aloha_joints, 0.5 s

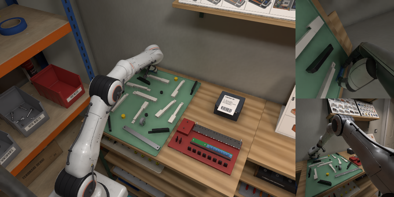R joints -2 46 64 35 48 -129, 883 131 908, 52 -11 -85, 20 98 -1, 20, tips 21 37 177, 22 96 178, 10 62 98, -14 58 86, -31 57 78. Torso joints 443. Base. Camera -86 -450 1801, 58 38 -71, 47 -88 -9
[-0.037, 0.803, 1.125, 0.603, 0.831, -2.250, 0.15, 0.021, 0.037, 0.177, 0.022, 0.096, 0.178, 0.010, 0.062, 0.098, -0.014, 0.058, 0.086, -0.031, 0.057, 0.078, 0.443, 0.000, 0.000, 0.000]

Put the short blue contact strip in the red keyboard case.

[-0.053, 0.599, 1.289, 0.459, 0.674, -1.867, 0.12, 0.021, 0.040, 0.176, 0.022, 0.093, 0.177, 0.009, 0.062, 0.097, -0.014, 0.058, 0.086, -0.030, 0.057, 0.079, 0.443, 0.000, 0.000, 0.000]
